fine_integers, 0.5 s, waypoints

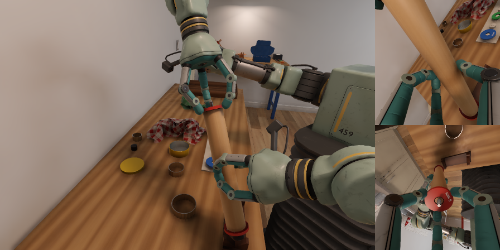R 506 -181 352, 2 48 -88, -100 3 0, 49, tips 0 -30 147, 31 18 146, -28 16 146. L 524 -108 228, 20 -86 -47, -98 -17 -10, 26, tips 0 47 146, 5 -6 143, -5 -6 143. Base. Camera 771 132 513, -49 -74 -46, -84 54 3
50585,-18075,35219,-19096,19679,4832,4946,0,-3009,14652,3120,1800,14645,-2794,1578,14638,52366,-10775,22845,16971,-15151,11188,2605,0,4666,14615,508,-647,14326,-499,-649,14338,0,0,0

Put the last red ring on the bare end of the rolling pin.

50726,-18298,35093,-19082,19685,4855,3468,0,-2424,14475,2514,1487,14526,-2084,1117,14438,52475,-10984,22824,16997,-15101,11141,2240,0,1779,13843,-1770,1004,12335,1770,1006,12335,-6791,-10889,2416
